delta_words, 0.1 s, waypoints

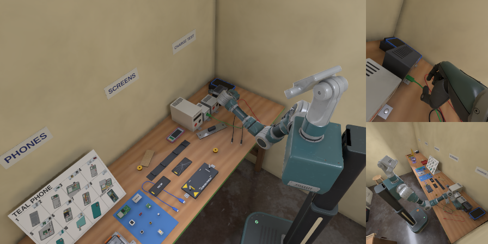R 219 1156 1268, 7 96 28, 55 -27 79, 7, tips 18 32 107, 18 63 108, 7 44 71, -10 40 65, -21 39 59. Base. Camera 1226, -5 72 69, 100 7 0

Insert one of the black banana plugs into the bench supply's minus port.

R right 6 up 26 near 68 tipnear 1 ccw 34 tipleft 12 open 3t500497500i500503500m499499504r500500500l501501499 B500500500
